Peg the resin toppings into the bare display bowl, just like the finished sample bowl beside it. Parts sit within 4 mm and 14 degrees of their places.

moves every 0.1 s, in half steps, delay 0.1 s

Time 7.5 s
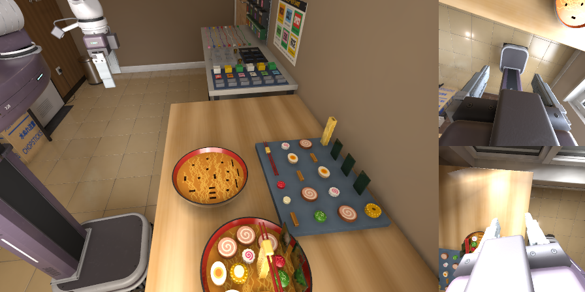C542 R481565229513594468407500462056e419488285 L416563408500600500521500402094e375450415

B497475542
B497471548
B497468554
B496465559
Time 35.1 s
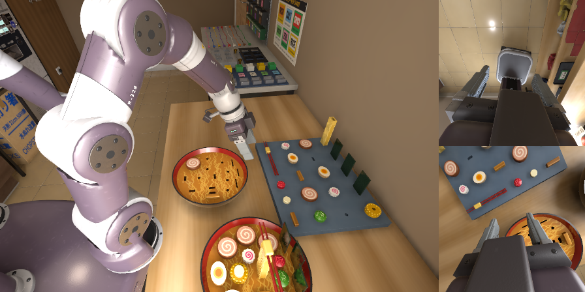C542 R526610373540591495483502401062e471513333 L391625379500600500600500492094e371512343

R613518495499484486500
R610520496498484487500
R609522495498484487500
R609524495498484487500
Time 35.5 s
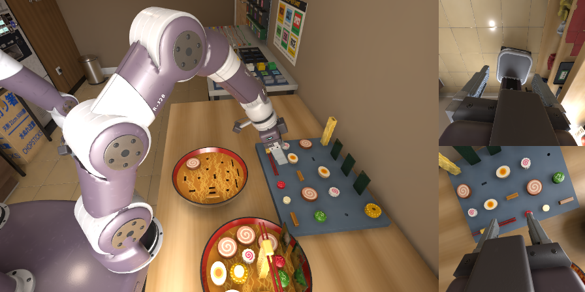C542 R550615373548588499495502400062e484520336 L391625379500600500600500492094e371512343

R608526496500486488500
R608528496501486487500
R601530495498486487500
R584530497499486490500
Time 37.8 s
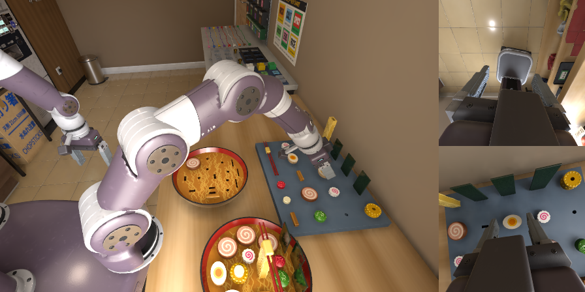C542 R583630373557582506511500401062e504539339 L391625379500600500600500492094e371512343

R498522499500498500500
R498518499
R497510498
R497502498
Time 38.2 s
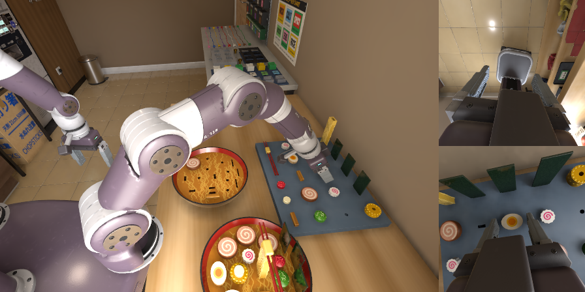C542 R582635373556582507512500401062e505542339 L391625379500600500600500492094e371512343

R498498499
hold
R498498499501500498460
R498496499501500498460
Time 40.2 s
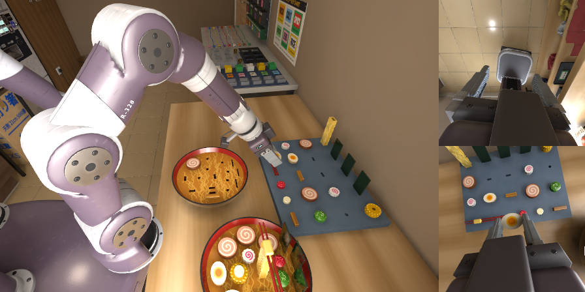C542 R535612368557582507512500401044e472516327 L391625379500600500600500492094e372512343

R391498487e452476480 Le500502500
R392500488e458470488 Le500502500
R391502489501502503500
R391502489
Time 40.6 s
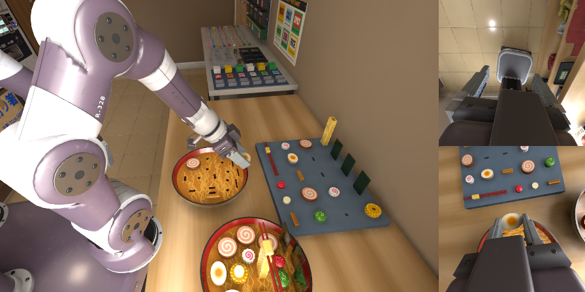C542 R512611365557582507512500401044e460511322 L391625379500600500600500492094e372512343

R391504487
R391506487
R390508488
R392510488
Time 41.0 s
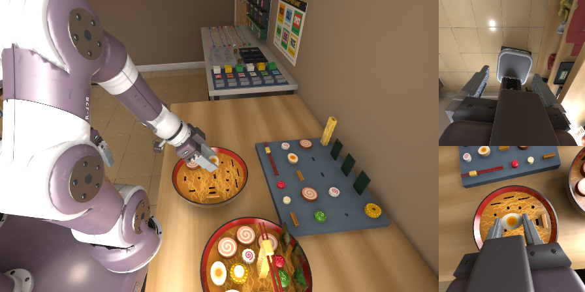C542 R488612363558581507511500401044e452509318 L390625379500600500600500492094e371512343

R403514489
R419518489
R445522492
R476526498
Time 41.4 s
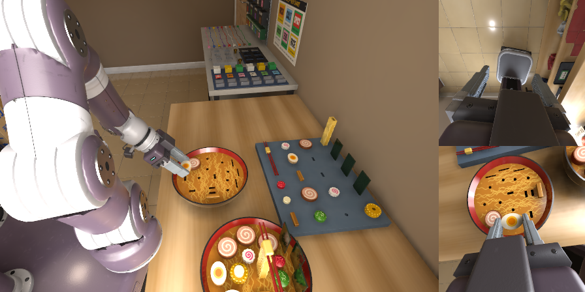C542 R468615360558581506511500401044e445511320 L390625379500600500600500492094e372512342

R496522500
R498510499
hold
hold
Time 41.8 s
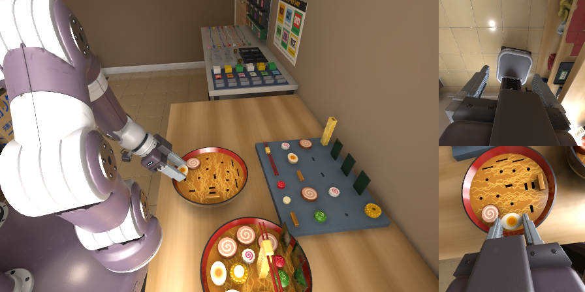C542 R468619360557582506511500401044e444512322 L390625379500600500600500492094e371512342

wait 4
R501500498
hold
hold
R500498500
hold
hold
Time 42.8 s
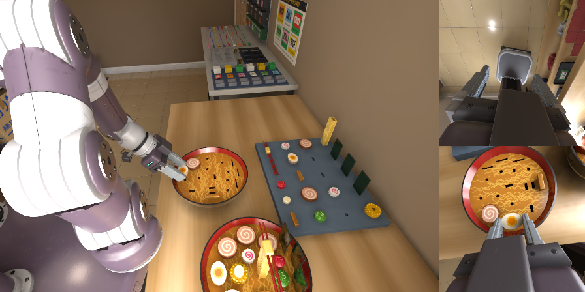C542 R468619360557582506511500401044e445512322 L390625379500600500600500492094e371512342

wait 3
R501500498
R502504497501500498500
R504508497
R501510498501500498500e496504516
R501510498e493500521 Le501500503
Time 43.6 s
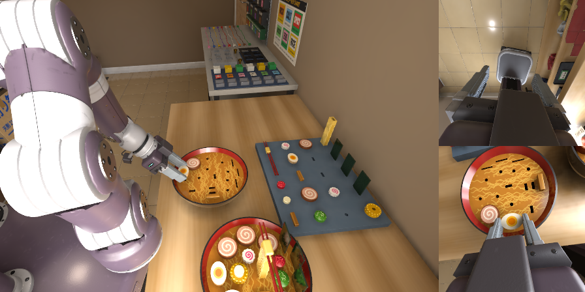C542 R469620360558581506511500401044e444513323 L390625379500600500600500492094e371512342

R501510498e496502516
R498508499e497502514 Le499504497
R498508499e497504514
R499510497e498504512
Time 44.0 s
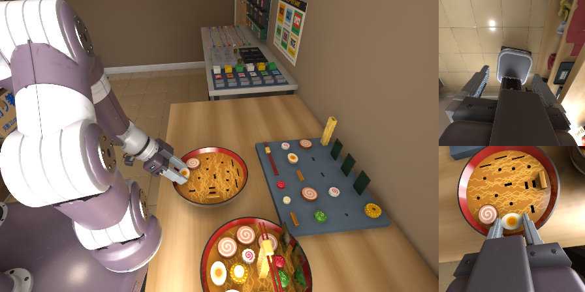C542 R469622360558581506511500401044e443513327 L390625379500600500600500492094e371512342

R501510498e499506511
R500506500e498506508
Re500504504
R499502497
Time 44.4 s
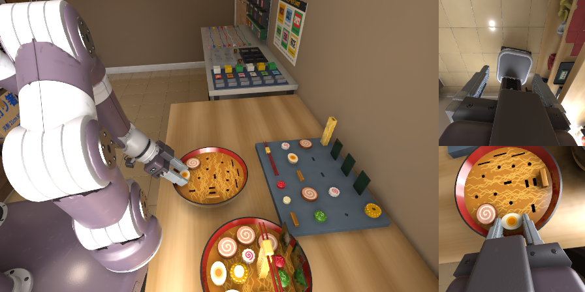C542 R469624360558581506511500401044e442514329 L390625379500600500600500492094e371512342

hold
hold
R500498500500500500500
hold
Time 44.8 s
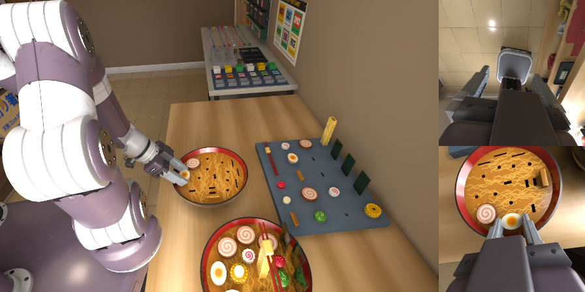C542 R469624360558581507511500401044e442514329 L390625379500600500600500492094e371512342

hold
hold
R498500499500500500510
R498500499500500500507
R501496498
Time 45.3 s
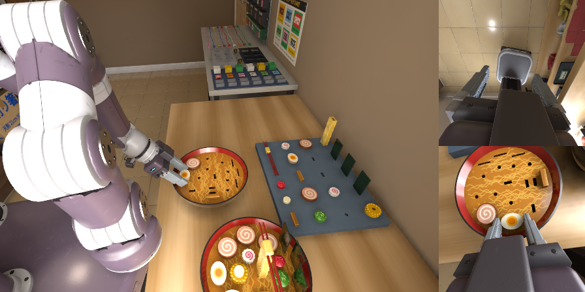C542 R468624360558581506511500401054e442514330 L390625379500600500600500492094e371512342

R501482498
R499466497e504474484 Le500502500
R499448497
R505442496499500502500
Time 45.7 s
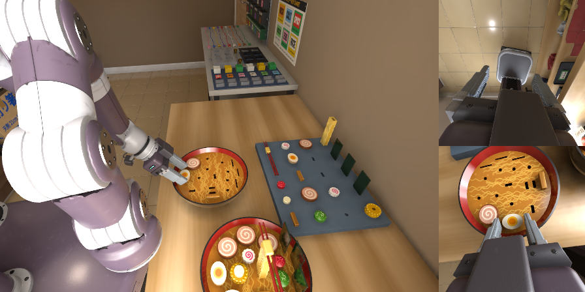C542 R469620360558581507511500401051e443512327 L390625379500600500600500492094e371512342

R527458488499500506500
R553480479499500511505
R575494473499500513500
R589498468497502517500
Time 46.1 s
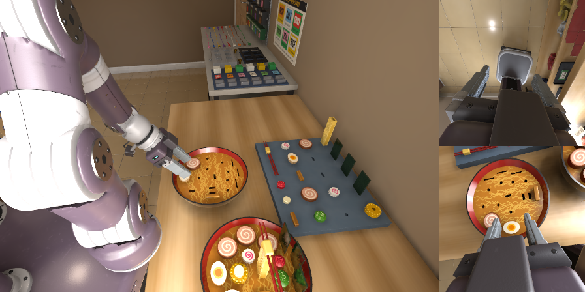C542 R476612357553585506511500401056e450505314 L390625379500600500600500492094e371512342

R594502463496502519500
R594504463499500518500
R595504462497500517500
R594506463496500519500
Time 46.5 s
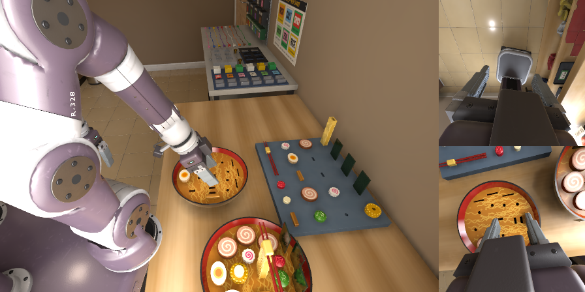C542 R494613351540591505511501401056e454504312 L390625379500600500600500492094e371512342

R594508463496500519500
R594510463497500517500
R591510464497500517500
R591512464498500520500
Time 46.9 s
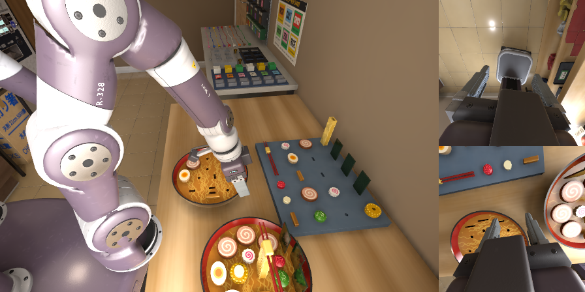C542 R517615343524597503511500401056e472504318 L391625379500600500600500492094e371512342

R591516464498500520500
R591520464497500517500
R589526465497500517500
R583534466497500517500
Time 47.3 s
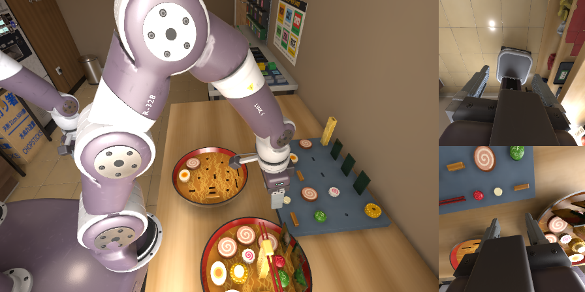C542 R537619336509600502511501401056e491511318 L391625379500600500600500492094e371512342

R566542473498500512500
R545548482498500508500
R522542489
R506532497
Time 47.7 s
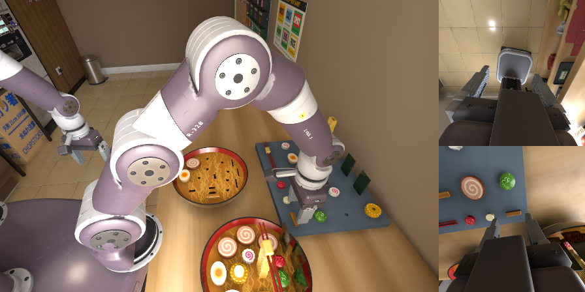C542 R549628331500600500511500401056e502520318 L391625379500600500600500492094e371512342

R498516499
hold
hold
hold
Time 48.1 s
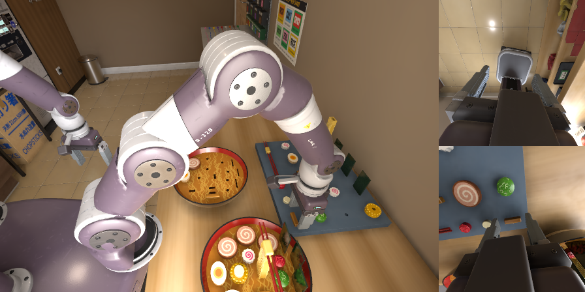C542 R550632331500600500511500401056e505523318 L391625379500600500600500492094e371512342

hold
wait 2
R498508499e498514499 Le496508491
R497520498
R497520498
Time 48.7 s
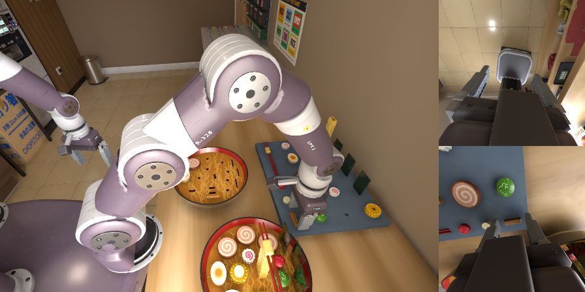C542 R550634331500600500511500401056e505524318 L391626379500600500600500492094e371513342

R498514499
hold
R498500499
R498498499500500500460
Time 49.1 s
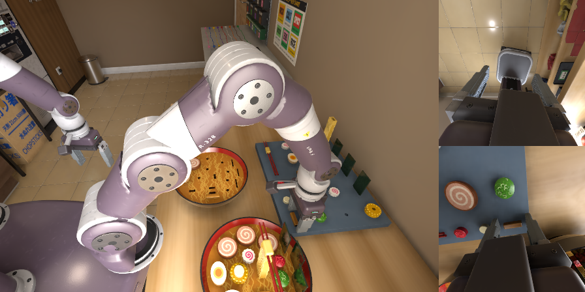C542 R550637331500600500511500401056e506526319 L391625379500600500600500492094e371513341

R498498499500500500460
R498498499500500500460
R498498499500500500490
R498494499500500500490
R498478499500500500490
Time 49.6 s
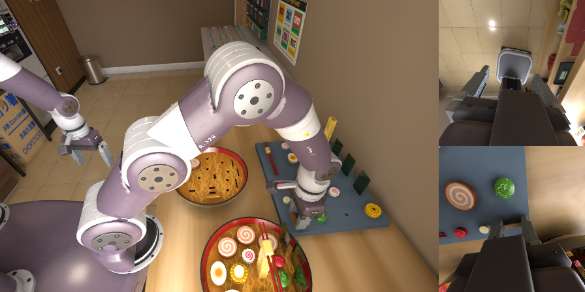C542 R550637331500600500511500401039e506526319 L391625379500600500600500492094e371513341

R496460500
R485444503500492500500
R474434506500482500500
R460444510500472500500
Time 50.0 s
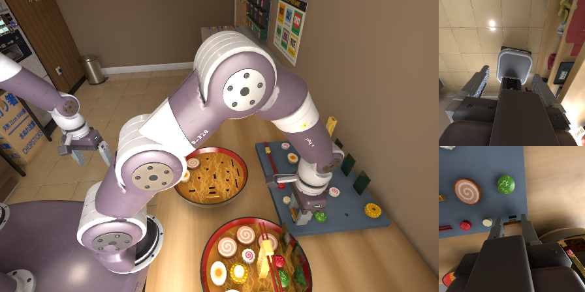C542 R549629331500600500513500401039e502522318 L391625379500600500600500492094e371513341

R454460513500466500500
R451472514501464503500
R449476513501464503500
R449480513500462500500
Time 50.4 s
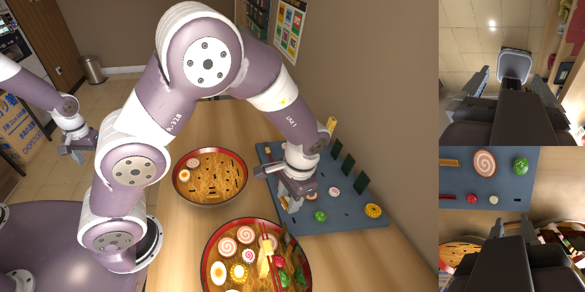C542 R539620334500600500537500407039e492514317 L391625379500600500600500492094e371513341

R451484514500462500500
R450488515499464502500
R451490514499464502500
R449490513500464500500
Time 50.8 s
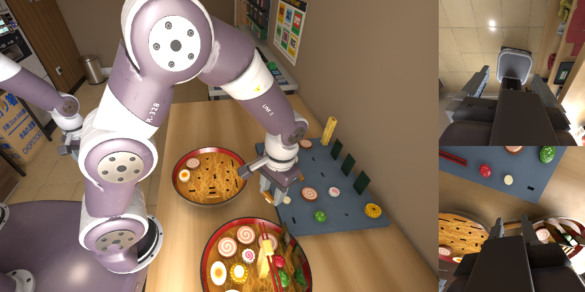C542 R529617337500600500561500421039e484510318 L391625379500600500600500492094e371513341

R449492513502464501500
R449492513502464501500
R451494514500464500500
R451496514500464500500
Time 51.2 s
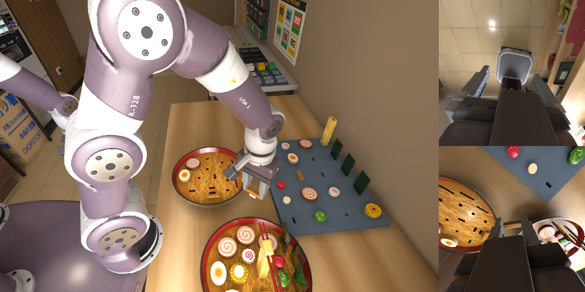C542 R518615340500600500581500441039e476507317 L391625379500600500600500492094e371513341

R448496514499464502500
R448496514501464503500
R451498514502464501500
R451500514500464500500
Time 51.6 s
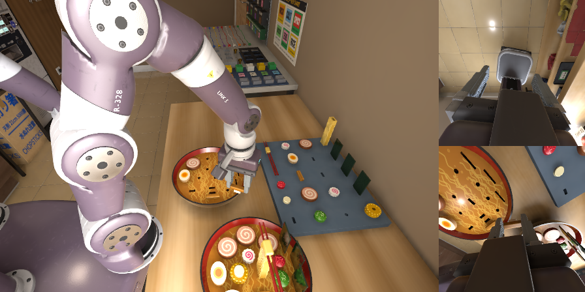C542 R507615343500600500594500466039e470505317 L391625379500600500600500492094e371513341

R449500513500464500500
R449502513502464501500
R452504512502464501500
R459508511499470502500
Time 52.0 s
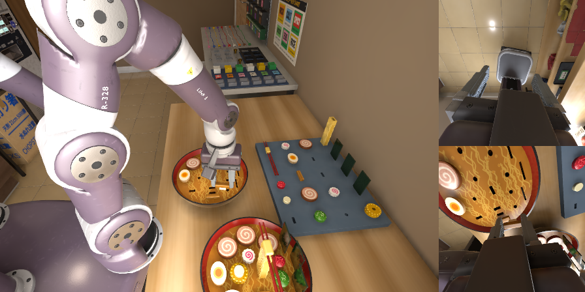C542 R495615347501600500600499496039e463503316 L391625379500600500600500492094e371513341

R467514509499478502500e494506506
R483520506502488501500e504508509
R495522502502496501500e509510512 Le498498499
R498516499
